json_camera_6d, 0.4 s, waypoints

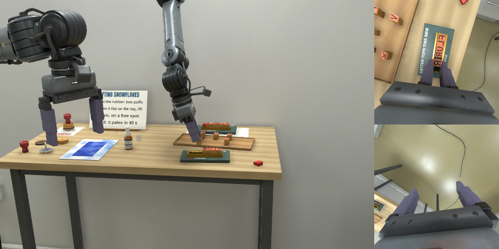R -228 17 810, 4 96 28, -71 23 -67, 94. L 30 42 1359, 34 91 23, -10 28 -95, 21. Base. Camera 507, -3 -96 -28
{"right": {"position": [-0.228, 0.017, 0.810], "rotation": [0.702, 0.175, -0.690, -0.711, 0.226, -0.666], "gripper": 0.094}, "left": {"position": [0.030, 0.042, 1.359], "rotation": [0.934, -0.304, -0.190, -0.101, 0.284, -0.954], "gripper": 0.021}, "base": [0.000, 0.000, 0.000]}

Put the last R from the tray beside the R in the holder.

{"right": {"position": [-0.228, 0.017, 0.810], "rotation": [0.702, 0.175, -0.690, -0.711, 0.227, -0.666], "gripper": 0.094}, "left": {"position": [0.031, 0.051, 1.358], "rotation": [0.933, -0.305, -0.190, -0.101, 0.284, -0.953], "gripper": 0.000}, "base": [0.000, 0.000, 0.000]}
